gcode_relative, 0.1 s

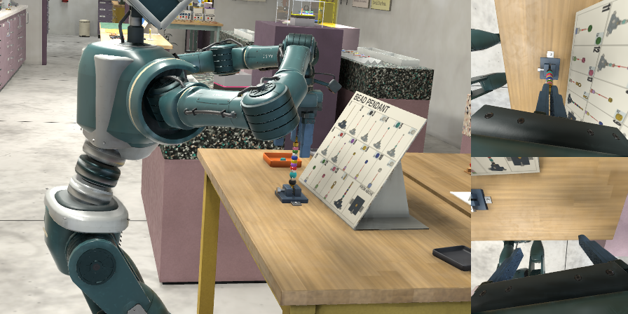R 297 -301 1054, 0 -1 -100, 0 -100 1, 110. L 447 -51 1017, 0 0 -100, 92 -39 0, 5. Base. Camera -439 -1637 1383, 40 89 -23, 92 -40 6

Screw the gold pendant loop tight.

T2 G91 G1 X0.0 Y0.0 Z0.0 A0.0 B0.0 C0.0 S23.7
